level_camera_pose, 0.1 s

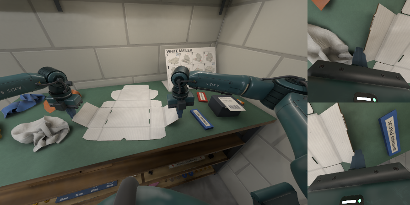R 130 361 371, 14 99 3, 99 -14 2, 0. L -397 359 365, -13 99 4, 99 13 2, 0. Base. Camera 1246, 0 61 80, 100 0 0
R532590343514599503599486502000 L401590341487599504599513502000 B500500500

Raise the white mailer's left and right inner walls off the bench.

R526583343509600503600491502000 L408583341492600503600508501000
